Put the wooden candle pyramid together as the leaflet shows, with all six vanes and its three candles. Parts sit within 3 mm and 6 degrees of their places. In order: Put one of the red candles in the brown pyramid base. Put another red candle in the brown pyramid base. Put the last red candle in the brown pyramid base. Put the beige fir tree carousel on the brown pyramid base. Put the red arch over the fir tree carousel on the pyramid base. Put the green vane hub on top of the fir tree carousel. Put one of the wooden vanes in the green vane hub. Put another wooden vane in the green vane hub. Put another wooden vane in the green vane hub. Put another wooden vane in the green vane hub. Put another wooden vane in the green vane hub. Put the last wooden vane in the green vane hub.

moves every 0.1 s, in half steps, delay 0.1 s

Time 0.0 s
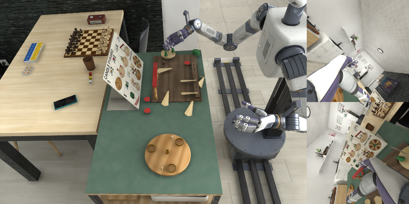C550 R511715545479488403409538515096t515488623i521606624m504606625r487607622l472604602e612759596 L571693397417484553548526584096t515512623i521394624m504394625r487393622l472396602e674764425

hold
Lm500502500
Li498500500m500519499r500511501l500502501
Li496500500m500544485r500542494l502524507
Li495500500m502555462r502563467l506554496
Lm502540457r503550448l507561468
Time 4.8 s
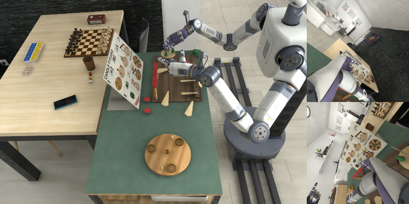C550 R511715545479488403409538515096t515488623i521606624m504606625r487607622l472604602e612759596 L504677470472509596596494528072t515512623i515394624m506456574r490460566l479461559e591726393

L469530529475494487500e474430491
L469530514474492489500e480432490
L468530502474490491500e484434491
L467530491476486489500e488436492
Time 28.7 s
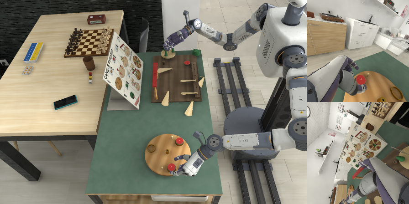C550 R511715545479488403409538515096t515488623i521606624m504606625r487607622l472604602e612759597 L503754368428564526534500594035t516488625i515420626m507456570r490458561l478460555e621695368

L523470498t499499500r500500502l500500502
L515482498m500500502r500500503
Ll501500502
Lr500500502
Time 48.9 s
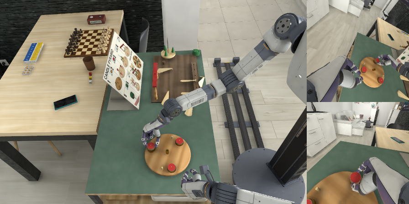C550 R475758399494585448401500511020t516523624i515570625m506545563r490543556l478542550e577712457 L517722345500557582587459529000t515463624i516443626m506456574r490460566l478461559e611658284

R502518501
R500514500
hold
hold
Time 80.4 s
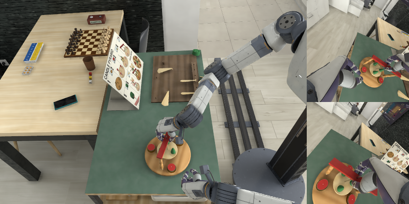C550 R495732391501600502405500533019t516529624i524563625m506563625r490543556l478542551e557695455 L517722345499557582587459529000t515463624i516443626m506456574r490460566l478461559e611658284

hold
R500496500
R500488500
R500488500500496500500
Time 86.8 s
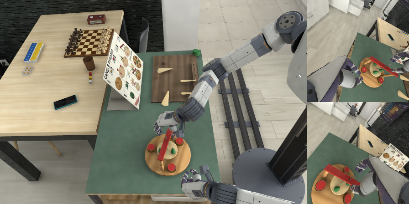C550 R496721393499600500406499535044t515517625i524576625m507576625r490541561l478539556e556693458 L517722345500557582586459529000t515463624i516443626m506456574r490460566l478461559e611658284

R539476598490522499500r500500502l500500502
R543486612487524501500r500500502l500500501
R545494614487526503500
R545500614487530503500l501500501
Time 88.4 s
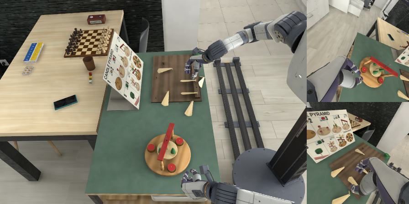C550 R531721485464590474469514594044t515517625i524576625m507576625r490540567l478539560e621691523 L517722345499557582587459529000t515463624i516443626m506456574r490460566l478461559e611658284

R546522611493538517500e613506474
R544524608495536517500e601508466
R543526606495536517500e586508462
R543528608496536515500e572510458
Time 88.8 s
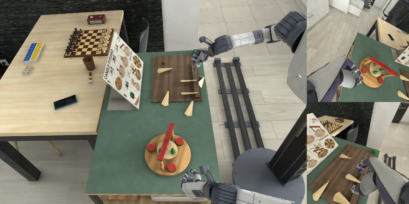C550 R540726509447583481493518598044t515517625i524576625m507576625r490540567l478539560e646692519 L517722345499557582586459529000t515463624i516443626m506456574r490460566l478461559e611658284

R541528605498536516500e559510460
R541530605500534516500e546512461
R539532604500534516500e534516462
R539534604500532516500e522518467
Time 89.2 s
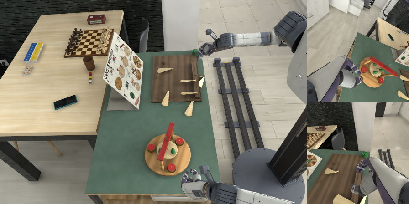C550 R549731533434575495516521596044t515517625i524576625m507576625r490540567l478539560e659694510 L517722345499557582587459529000t515463624i516443626m506456574r490460566l478461559e611658284

R537536604502530515500e510520472
R535540603503530513500e498522477
R532542600503528513500e488522482
R527548595503524511500e479524486
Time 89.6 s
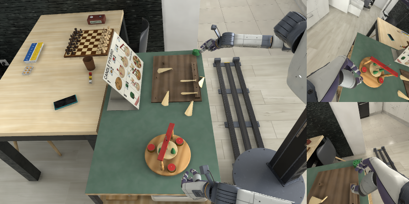C550 R557739557427567511536524590044t515517625i524576625m507576625r490540567l478539560e662698504 L517722345500557582586459529000t515463624i516443626m506456574r490460566l478461559e611658284

R521552587504522509500e470528489
R509552565502518509500e465528490
R500546544502514507500e465526492
R497528520e475518493
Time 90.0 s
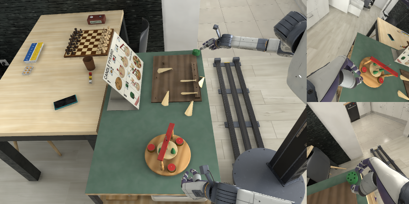C550 R562749576425561524547526584044t515517625i524576625m507576625r490540567l478539560e657703502 L517722345500557582586459529000t515463624i516443626m506456574r490460566l478461559e611658284

hold
hold
hold
hold
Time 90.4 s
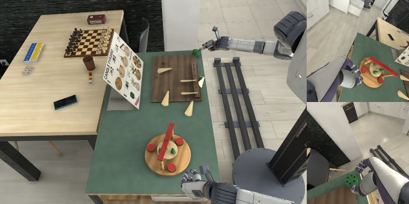C550 R561753578424560527550526583044t515517625i524576625m507576625r490540567l478539560e654705501 L517722345500557582586459529000t515463624i516443626m506456574r490460566l478461559e611658284

hold
Rt500499500i499502501m500499500
Rt500493501i498509502m499491497
R500500500t500482501i495519501m498475480
Rt500475499i494524498m499469459
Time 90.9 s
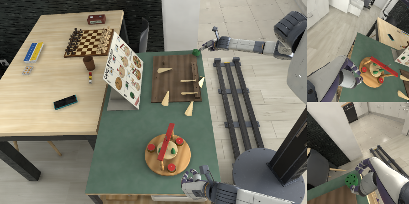C550 R561753578425560527550526583048t515513625i523582627m506570623r490540567l478539560e654705501 L517722345500557582586459529000t515463624i516443626m506456574r490460566l478461559e611658284

Rt500478497i494519496m501479460
Rm501493475
Ri498504499m501500489
Rm500500495
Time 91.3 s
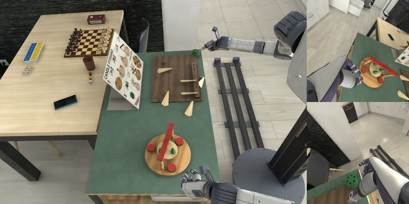C550 R561753578425560527550526583070t515489623i516605624m506543579r490540567l478539560e654705501 L517722345500557582586459529000t515463624i516443626m506456574r490460566l478461559e611658284

Rm500500496
Rm500500498
R493510504t500517502i499488502
R480526511498500499500
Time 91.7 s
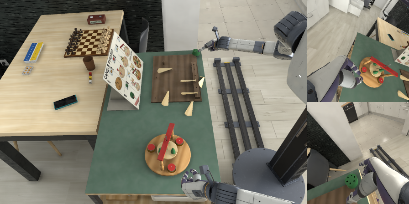C550 R561753579425560527550526583071t515488623i515605624m506544574r490540567l478539560e654705501 L517722345500557582586459529000t515463624i516443626m506456574r490460566l478461559e611658284

R471536515496500501500i500487501
R469536514t501500500i500497500r500500499l501500499
R474532509498500499500t501506500i501491500m500500498r500500498l501501498
R479524507t500501500i501500500m500500499r500500499l501500500
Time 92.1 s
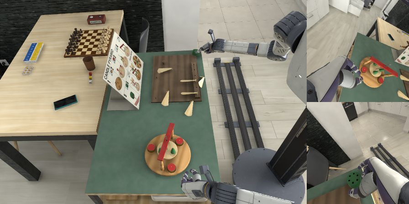C550 R555761581424560525550528582050t515503625i515591626m506544574r490540566l479539559e646707502 L517722345500557582586459529000t515463624i516443626m506456574r490460566l478461559e611658284

R486516504t500507500i500494501m500500499r500501499l500500499
R493508502t499499499i499501499m500500501r500500501l500500501
Rt500503500i500494500r500501500
Rt501509499i501489499m500500497r500500497l500501498
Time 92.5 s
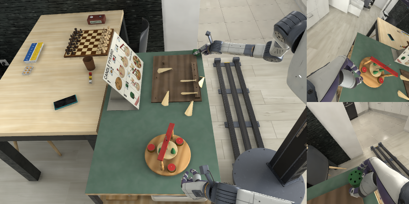C550 R553764582424560525550528582043t515507625i515586626m506544573r490540566l479539559e642708503 L517722345500557582586459529000t515463624i516443626m506456574r490460566l478461559e611658284

Rt500498500i500502500m500500501r500500501l500500501
Rt500503500i500496500r500500501
Rt499503500i499495500m500500502r500500502l500499502
Rt500503500i500496500
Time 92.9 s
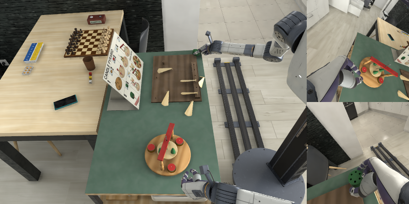C550 R553763582424560525550528582037t515511625i515581626m506544574r490540566l479539560e642708503 L517722345500557582586459529000t515463624i516443626m506456574r490460566l478461559e611658284

Rt500504500i500495500
Rt500501500
Rt501507499i501491498m500500499r500500498l501501498
Rt501513498i501487497m500500497r500500497
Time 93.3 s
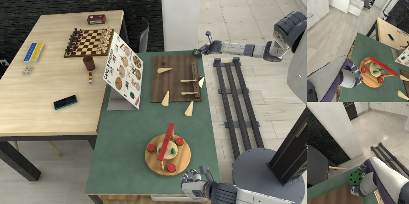C550 R553764582424560525550528582032t515513625i515577626m506544574r490540566l478539560e642708503 L517722345500557582586459529000t515463624i516443626m506456574r490460566l478461559e611658284

Rt501515498i501486497r500500497l501500497
Rt501516498i501486498m500500497r500500497l501500497
Rm500500497r500500497
Rm500500497r500500497l500500498
Ri502485497m500500497r500500497l500500498
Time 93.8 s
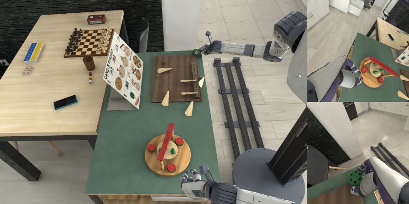C550 R553764582424561525550528582030t515515624i515575625m506544569r490540561l479540556e642708503 L517722345500557582586459529000t515463624i516443626m506456574r490460566l478461559e611658284

hold
R500490500m500500497r500501497l500501498e508492508
R501472498
R496458486500496500500m500500497l500501498
R489454464500492500500
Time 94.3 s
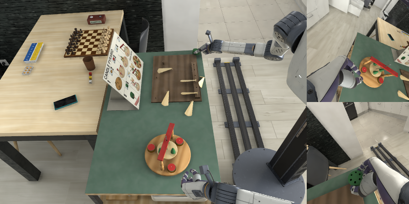C550 R553761582424560525550528582030t515515624i515575625m506544566r490541558l479540553e643707504 L517722345500557582586459529000t515463624i516443626m506456574r490460566l478461559e611658284

R480454438502484499500m500501498r499501499l500501499
R472454413503478497500e535490495
R468458398502474499500e535488495
R467460395502472499500r500502499e530490496
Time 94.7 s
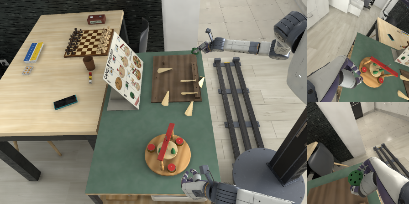C550 R549751569423561518541526587030t515515624i515575625m506545563r490541557l478541551e650705503 L517722345500557582586459529000t515463624i516443626m506456574r490460566l478461559e611658284

R466464391502468499500e523490498
R466466393502466499500e518488503
R466468393504466499500e512488508
R466468393504464499500e505488512
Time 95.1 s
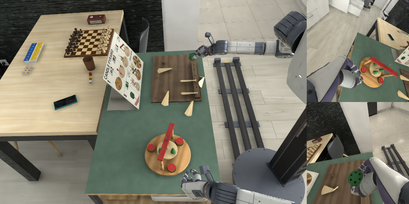C550 R541743545422562502520524595030t515515624i515575625m506545563r490543556l478542551e655703502 L517722345500557582586459529000t515463624i516443626m506456574r490460566l478461559e611658284

R464468392504462499500e500486516
R463470394504462499500e492486523
R465472395506462500500e485488525
R464472392506460500500e476488526
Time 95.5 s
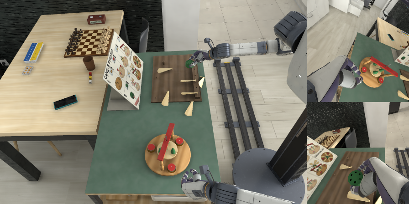C550 R534736520424563483494520598030t515515624i515575625m506545563r490543556l478542551e655701506 L517722345500557582587459529000t515463624i516443626m506456574r490460566l478461559e611658284

R462472392504460499500e467490528
R462472390504460501500e458490530
R464474390506458502500e450492532
R462474390506458502500e439492531
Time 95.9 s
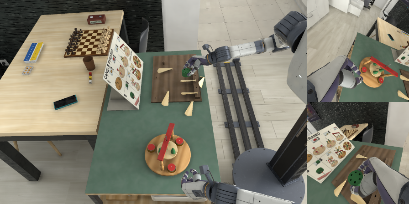C550 R526730496432564465466515593030t515515624i515575625m506545563r490543556l478542551e648699511 L517722345500557582586459529000t515463624i516443626m506456574r490460566l478461559e611658284

R462474392504460501500e430494526
R462474392504460501500e423494524
R462476390505460504500e415494520
R462476390505460504500
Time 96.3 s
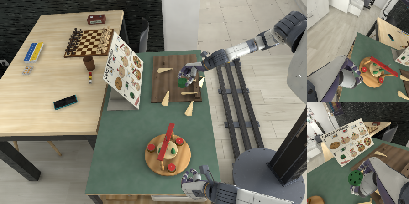C550 R519724471445566448439511579030t515515624i515575625m506545563r490543556l478542551e633698517 L517722345500557582586459529000t515463624i516443626m506456574r490460566l478461559e611658284

R462478392503462503500
R461478387503462503500
R461478387503464503500
R461478387503464503500e402502470
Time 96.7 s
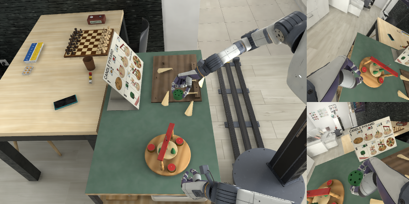C550 R511720446460567437419507558030t515515624i515575625m506545563r490543556l478542551e612699516 L517722345500557582586459529000t515463624i516443626m506456574r490460566l478461559e611658284

R461480387503466503500e406506459
R459482387501468504500e411510446
R462486385501470504500
R460488383501470504500
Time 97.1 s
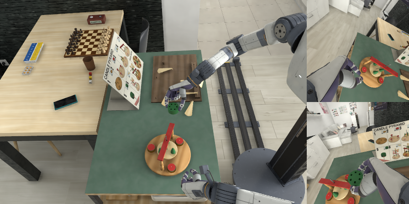C550 R504715421475567430407503536030t515515624i515575625m506545563r490543556l478542551e592700507 L517722345500557582586459529000t515463624i516443626m506456574r490460566l478461559e611658284

R462492390501474502500
R468498406499480502500
R478510431499486502500
R489524459499492502500
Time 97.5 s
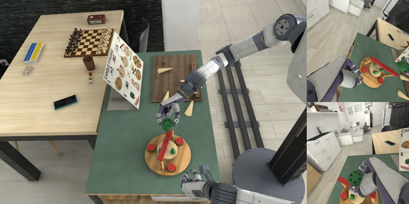C550 R496714398488568428402501517030t515515624i515575625m506545563r490543556l478542551e577702492 L517722345500557582586459529000t515463624i516443626m506456574r490460566l478461559e611658284

R495524482
hold
hold
hold
